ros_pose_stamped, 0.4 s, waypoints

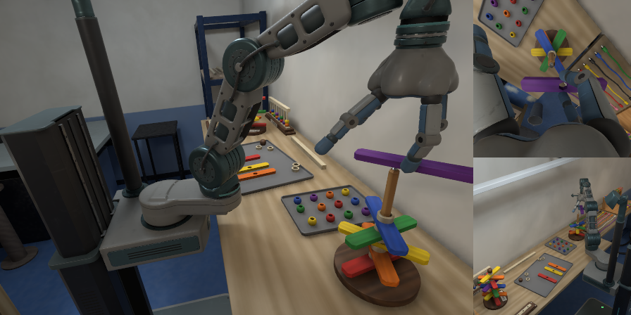R 496 -313 313, -1 0 -100, -13 -99 0, 139, tips 0 -126 136, 32 0 163, 0 32 163, -126 0 136. Base. Camera 178 -643 498, 14 90 -42, 98 -19 -8
pose: {position: {x: 0.4964, y: -0.3129, z: 0.3131}, orientation: {x: 0.998, y: -0.064, z: -0.003, w: 0.001}}
gripper: {position: 0.1392}
thumb: {thumb_x: 0.0000, thumb_y: -0.1264, thumb_z: 0.1356}
index: {index_x: 0.0320, index_y: 0.0000, index_z: 0.1631}
middle: {middle_x: 0.0000, middle_y: 0.0318, middle_z: 0.1633}
ring: {ring_x: -0.1259, ring_y: 0.0000, ring_z: 0.1358}
base: {forward: 0.0000, left: 0.0000, turn_left: 0.000}

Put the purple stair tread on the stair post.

pose: {position: {x: 0.5077, y: -0.2764, z: 0.3038}, orientation: {x: 0.998, y: -0.064, z: -0.003, w: 0.001}}
gripper: {position: 0.1242}
thumb: {thumb_x: 0.0000, thumb_y: -0.1257, thumb_z: 0.1351}
index: {index_x: 0.0270, index_y: 0.0000, index_z: 0.1619}
middle: {middle_x: 0.0000, middle_y: 0.0265, middle_z: 0.1620}
base: {forward: 0.0000, left: 0.0000, turn_left: 0.001}
